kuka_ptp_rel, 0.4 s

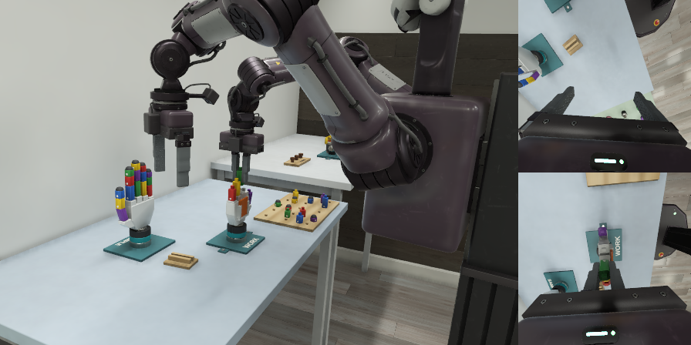R joints 125 7 -117 84 -72 37 66, 510 -16 185, 0 0 -100, -99 -15 0, 16. L joints 160 43 -147 105 -81 43 -163, 444 311 270, 0 -1 -100, -91 41 0, 110. Torso joints 626. Base. Camera -105 860 466, 52 -82 -24, -84 -54 5

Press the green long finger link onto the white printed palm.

R: PTP_REL {A1 -1.37, A2 0.16, A3 -0.09, A4 0.54, A5 0.82, A6 -1.50, A7 0.72}
R: GRIP(0.0)
